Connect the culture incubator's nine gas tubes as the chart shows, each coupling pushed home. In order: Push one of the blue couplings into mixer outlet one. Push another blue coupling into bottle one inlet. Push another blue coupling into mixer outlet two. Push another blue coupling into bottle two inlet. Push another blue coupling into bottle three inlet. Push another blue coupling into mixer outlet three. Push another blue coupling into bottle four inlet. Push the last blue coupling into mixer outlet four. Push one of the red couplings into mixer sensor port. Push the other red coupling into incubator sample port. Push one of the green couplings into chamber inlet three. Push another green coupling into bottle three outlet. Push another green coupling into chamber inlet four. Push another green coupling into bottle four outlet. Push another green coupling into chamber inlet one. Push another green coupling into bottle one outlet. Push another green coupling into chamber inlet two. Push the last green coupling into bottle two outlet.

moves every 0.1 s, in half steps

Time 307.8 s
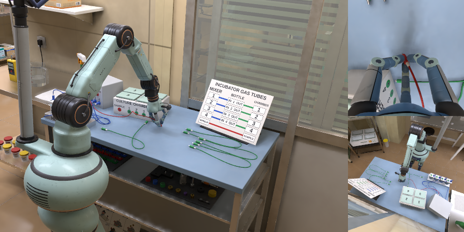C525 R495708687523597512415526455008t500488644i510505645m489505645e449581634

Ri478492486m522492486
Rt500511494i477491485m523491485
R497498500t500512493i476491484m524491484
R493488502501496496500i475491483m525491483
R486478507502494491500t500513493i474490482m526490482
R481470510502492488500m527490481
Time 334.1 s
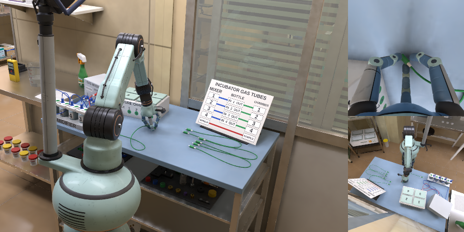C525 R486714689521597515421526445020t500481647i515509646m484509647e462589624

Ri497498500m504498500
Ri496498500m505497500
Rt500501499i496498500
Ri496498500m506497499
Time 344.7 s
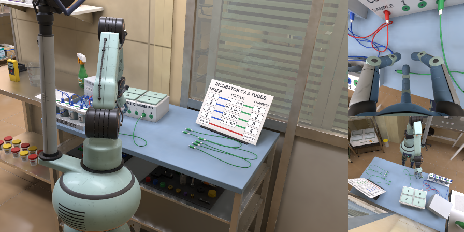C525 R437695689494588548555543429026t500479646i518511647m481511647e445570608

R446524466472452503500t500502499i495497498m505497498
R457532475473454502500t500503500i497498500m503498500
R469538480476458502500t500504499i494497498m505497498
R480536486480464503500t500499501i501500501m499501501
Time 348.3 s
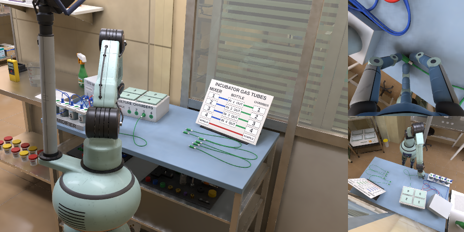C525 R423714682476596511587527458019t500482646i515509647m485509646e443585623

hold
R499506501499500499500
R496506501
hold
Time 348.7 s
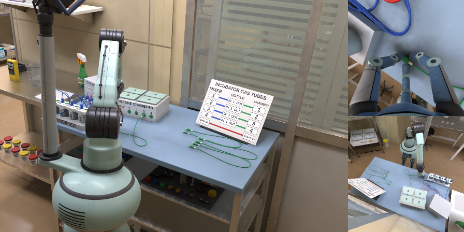C525 R422714682476596511587526458019t500482646i515509647m484509646e443585623

R496506501
hold
hold
Rt500499501
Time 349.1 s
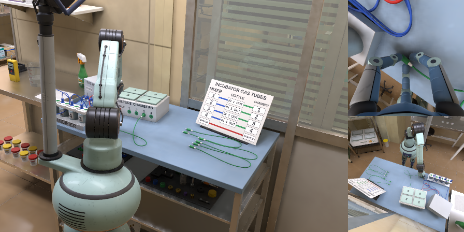C525 R422714682476597511587526458019t500482646i515509647m484509646e443585623

hold
Rt500503501i495497500m504498500
Rt500499500
Rm502499500
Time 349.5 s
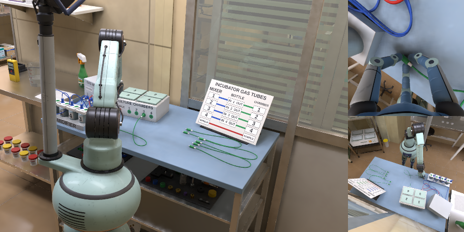C525 R422714682476596511587526458016t500482647i512507647m485508647e443585623

Rt500499500i495497500m500500499
Rt500506499i494497497m507496497
Rt500507498i493496496m509495496
R499504499
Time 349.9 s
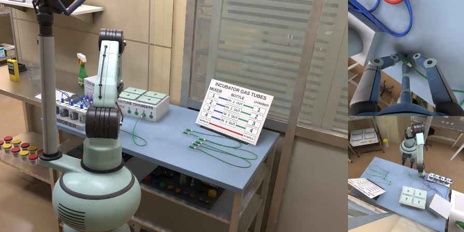C525 R422714682476596511587526458014t500482646i510505647m486507647e443585623

R499496499i494497496
R500486500t500507498i493497496
R500472500t500506497i491497495m509495495
R500464500t500505498i489497494m511495494
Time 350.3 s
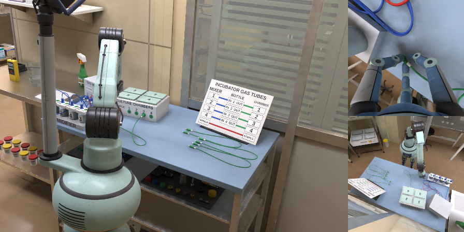C525 R422710682476597511587526458011t500486645i511504646m487507646e443583622

R500474500i488497494m512494494
Rt500506498i487497493m513494493
Rt500506497i486496492m514493492
Rt500507497i485496492m515492492
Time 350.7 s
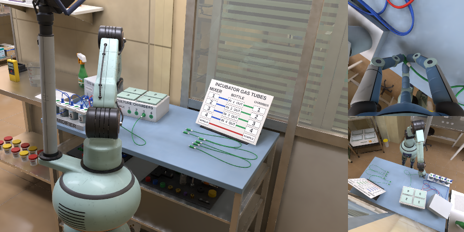C525 R422708682477597511587526458010t500487645i510504646m487507646e443581620

R500502500t500507496i484495491m516492491
R500512500t500508496i483495490m518491490
R500524500501500499500t500509495i482495489m519491489
R500526500i480494488m520491488
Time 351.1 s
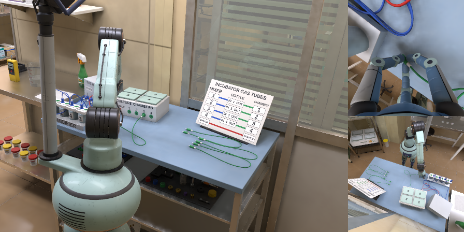C525 R422712682477597511587526458009t500488644i510504645m487507646e442583621

R500522500t500507497i485495492m515493492
Rt500502500i495499498m505497498
Rt500498500i501501500m499500500
R499502499t500496500i503502500m497501500
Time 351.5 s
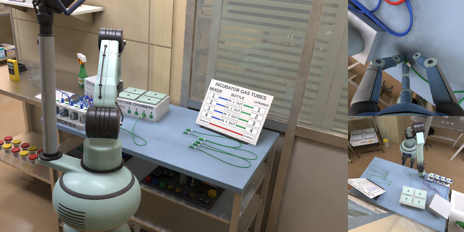C525 R422713682477597511587526458012t500487645i511505646m486507647e442584623

Rt500494500i504502500m496502500
Rt500492501i508506500m496503499
Rt500495502m497503500
Ri504504500
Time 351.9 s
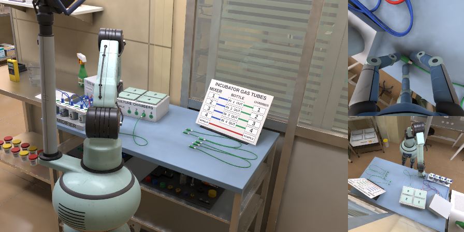C525 R422714682477597511587526458025t500479646i518510646m482510646e442584623

hold
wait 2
R500498500t500499500i500500501
R500496500
R500492500
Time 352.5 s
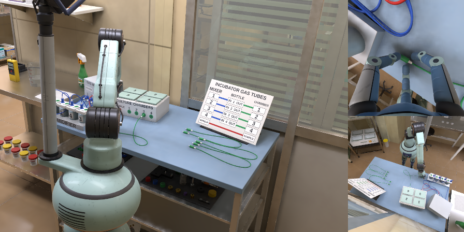C525 R422713682477597511587526458027t500478647i519511647m481511646e442584623

R503488500
R513474493
R524466487t500504500i497499500m503498500
R518478490t500506498i492496497m507496498
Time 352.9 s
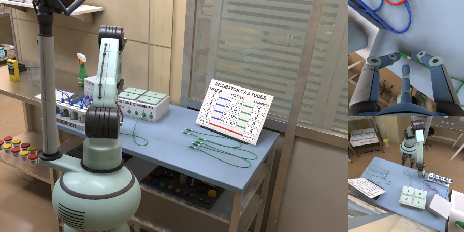C525 R424708681477597511587526458026t500479647i518510647m482510646e444580619

R508496497t500503500i497499500m503499500
R500504500t500507497i490494495m509495496
R499504501t500499501i501500501m499501501
Rt500499501i502501501m498501501
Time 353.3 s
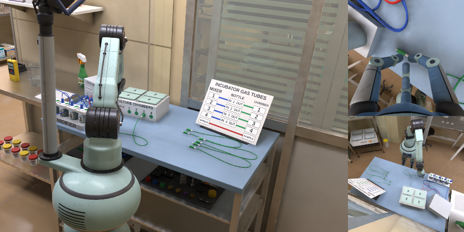C525 R425708680477597511587526458011t500485645i510506644m489507644e444580619

R500502500
Ri503502501
hold
hold
R499502499
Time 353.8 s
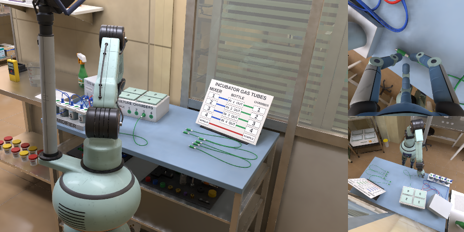C525 R425708680477597511587526458019t500482647i515509647m485509646e444580619

R496506501501496501500
R492508503501494501500
R492508503500494500500
R492506503500496500500
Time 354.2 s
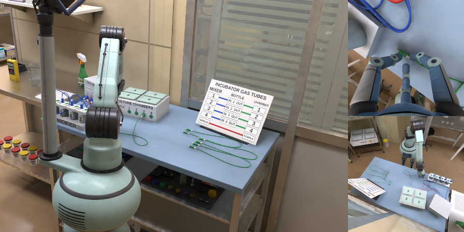C525 R424710681476597511588526461019t500482647i515509647m485509646e444581620

R493506501500496500500
R493508501500494500500
R492508503499494501500
R493508504499494501500
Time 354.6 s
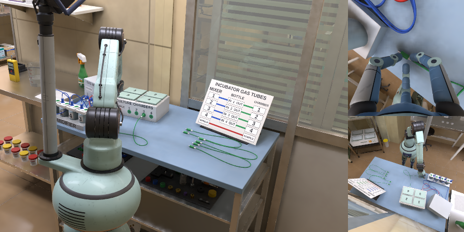C525 R422711681476597510590526465019t500482647i515509647m485509646e443583622

R494508503
R496508501
R497506500
R500506500
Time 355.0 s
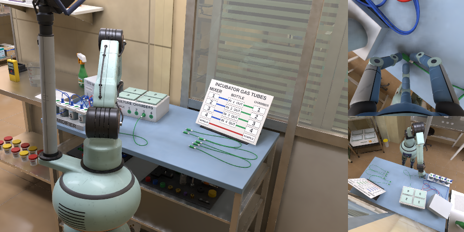C525 R421713681475596509590526466019t500482647i515509647m485509646e442584623

R501508499
R500508500
R500506500
R500506500
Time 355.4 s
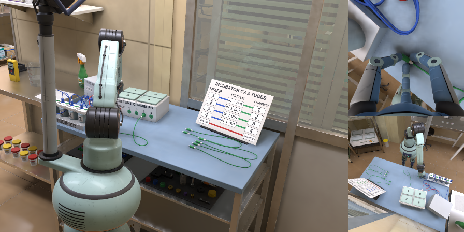C525 R421714681475596509590526466019t500482647i515509647m485509646e442585623

R500500500
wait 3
Rt500499500
hold
R500502500
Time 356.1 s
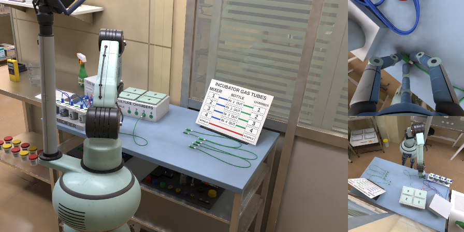C525 R421714681475596509590526466020t500482646i515509647m485509646e442585623

R500506500
R500508500
hold
hold
R497504500t500500501
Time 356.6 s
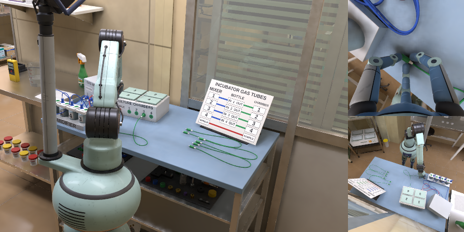C525 R421714681475596509590527466020t500482646i515509647m485509646e443585624

R496506501
R494506503
hold
R497506500
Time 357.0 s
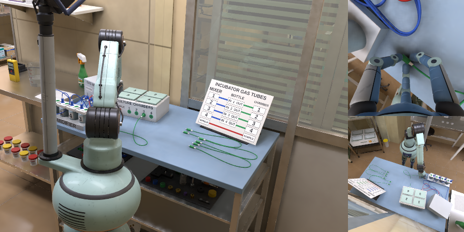C525 R420714682475596509590527466019t500483646i515509647m485509646e442585624

Rt500499501
hold
hold
hold
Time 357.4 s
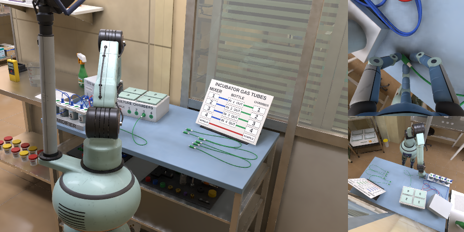C525 R420715682475596509590527466021t500481647i515509647m485509646e442585624

Ri496497500m504498500
Rt500501499
Ri496497500m504498500
Ri495497500m504497500
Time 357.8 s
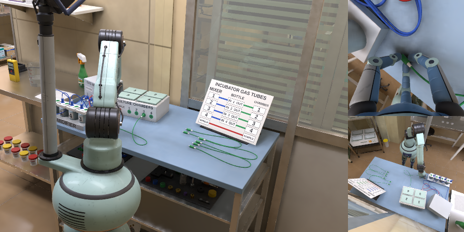C525 R420715682475596509590527466016t500480647i512507647m487507647e442586624

Ri495498500m500500499
Rt500505498i494497497m506497497
Rt500506498i493497496m508496496
Ri494497496
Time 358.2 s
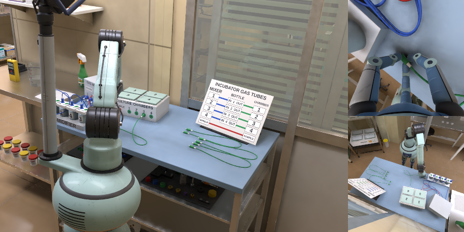C525 R420715682475596509590527466014t500481646i511506647m488507646e442586624

R500498500t500506498i494497496m508496496
R500490500t500507497i492496495m508495495
R500478500t500508497i491495495m509495495
R500466500i489495494m510495494
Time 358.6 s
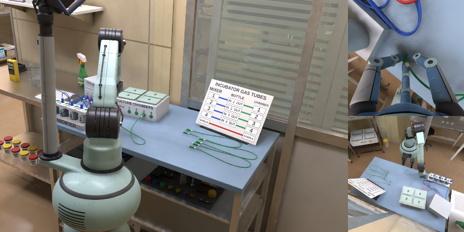C525 R420711682475596509590526466010t500484645i510505646m489505646e442584623

R499470499500498500500i489495493m511495494
R499484501t500506497i488494493m512494493
R500496500t500507496i487494492m513494493
Rt500508496i486494492m514494492
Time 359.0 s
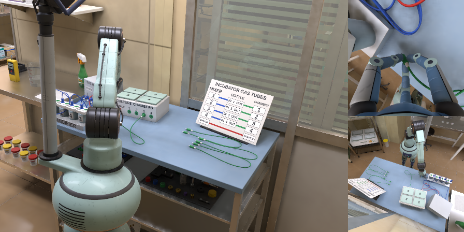C525 R420708682475596509591526467009t500484645i510504645m489505645e442582621

R500500500t500509496i485493491m515494492
Rt500510496i484493491m516493491
R500498500500504500500t500510495i483492489m517493490
R499496501497510500500t500511495i482492489m518492490
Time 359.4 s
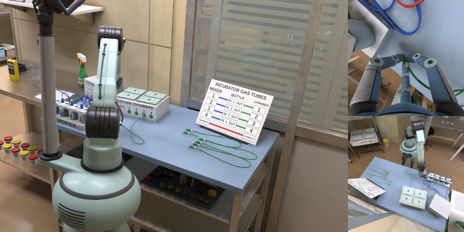C525 R420708682475596509590526465009t500485645i510505645m490505645e442582620

R499492501493518501500t500512494i481491487m519491488
R497490500492524503500i480491487m520491488
R497486500490530504500t500513493i479490486m520490487
R496484501487534504500t500514493i478490485m521490486
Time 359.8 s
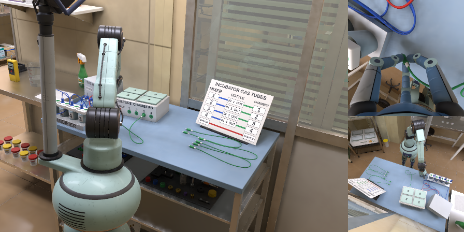C525 R420705682474596507580525446008t500485645i509504645m490505645e442581620

R494482503484538504500t500514492i477489484m522490485
R493482501484540504500t500515492i476489483m523489484
R493480501484540504500t500516491i476488482m524489483
R493480501484540504500
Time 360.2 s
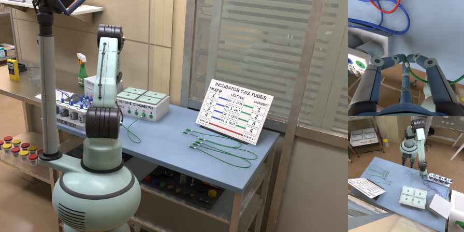C525 R418701682473596504560520422008t500486645i509504645m491505645e442580619

R493480501484540504500
R493478501484540504500
R492476500484538504500
R490476501484540504500
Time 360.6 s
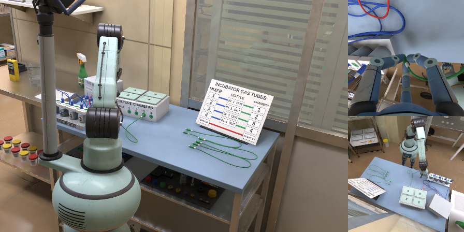C525 R416696682470596501533512406008t500486645i509504645m491506645e442579618

R492478503486540503500
R492478503483540503500i475489482
R490476501483540503500
R490476501484538504500
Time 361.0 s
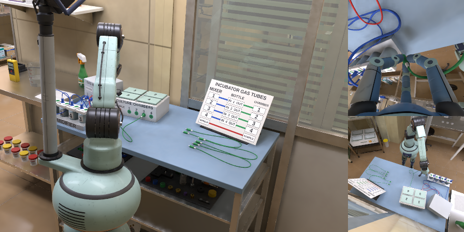C525 R414691683468595499503500400008t500486645i509505645m491506645e442577616

R492476503484540504500
R492478503484540504500
R489478503484540504500
R489478503483540503500
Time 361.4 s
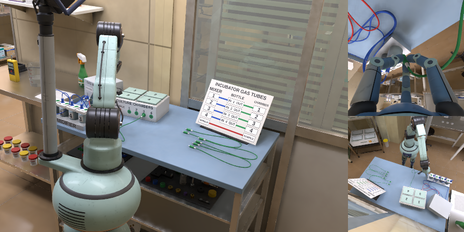C525 R412686683465594498473488404008t500486645i509505645m491506645e442576615

R489478503483540503500
R489480503483538503500t500516491i476487482m523486483
R487480504484540504500
R486482506484540504500
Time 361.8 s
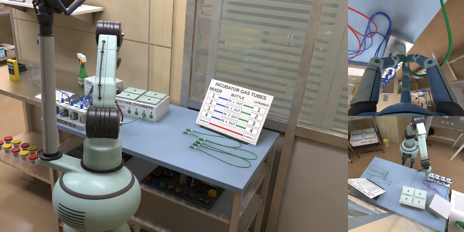C525 R409682684462592498447476419007t500486645i509504645m491505645e442575614

R483482506483540503500
R483484506483538503500
R482488507484538504500
R482490507484540504500
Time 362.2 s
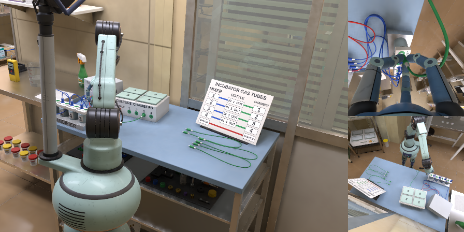C525 R405678685459591499427466441007t500485645i509504645m491505645e441575614

R482492507483540503500
R480494509483540503500
R480498509484538504500
R482500507484538504500
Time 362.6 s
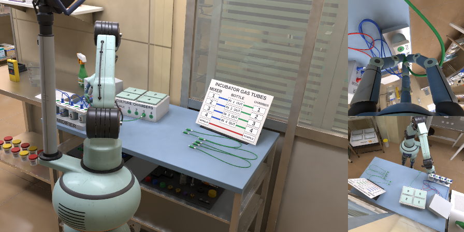C525 R401677687456590500414458470007t500485645i509504645m491505645e440575614

R483502506484534504500
R483504506486530503500
R487504504490524501500
R489504503493520501500
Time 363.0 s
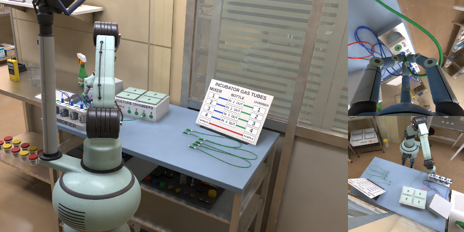C525 R398678688455589501411455493007t500485645i509504645m491505645e439576615

R493502501493516501500
R496502501494512500500
R499502501497506500500
hold
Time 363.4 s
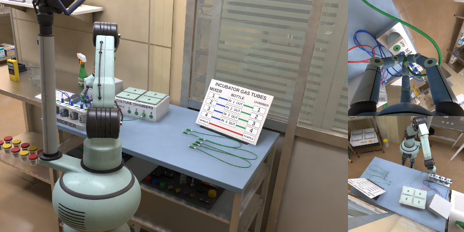C525 R397679688454589501411454501007t500485645i509504645m491505645e438577615

R500500500
hold
hold
hold
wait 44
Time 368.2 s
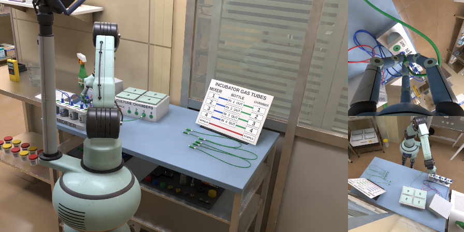C525 R397679688454589501411454501007t500485645i509504645m491505645e438577615

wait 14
R500502500
R500506500500500497500
R500510503499500496500
R500510503497500494500
